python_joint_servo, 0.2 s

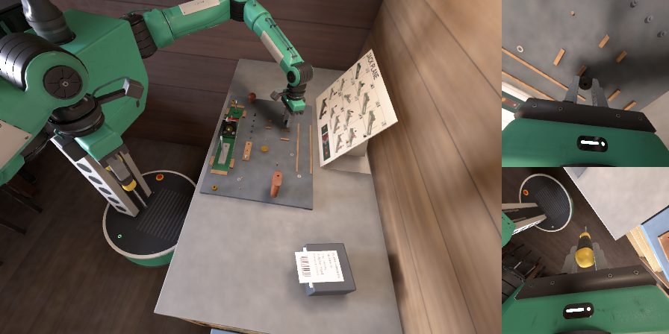R joints 116 60 -77 127 -56 108 5, 376 -256 335, -1 1 -100, 94 -35 -1, 28. L joints 104 47 -118 89 104 -70 72, 643 310 51, -1 -8 -100, -58 81 -6, 24. Torso joints 612. Base. Camera 693 -435 716, -15 57 -81, 95 31 4
right.servo_j([2.033, 1.048, -1.344, 2.216, -0.976, 1.893, 0.085])
right.gripper.move(0.028)
left.servo_j([1.811, 0.818, -2.066, 1.550, 1.823, -1.219, 1.254])
left.gripper.move(0.024)
torso.move(0.612)
base.move(0.000, 0.000, 0.000)

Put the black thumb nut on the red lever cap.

right.gripper.move(0.000)
left.servo_j([1.820, 0.939, -2.040, 1.696, 1.877, -1.159, 1.546])
left.gripper.move(0.000)
base.move(0.000, 0.000, -0.001)
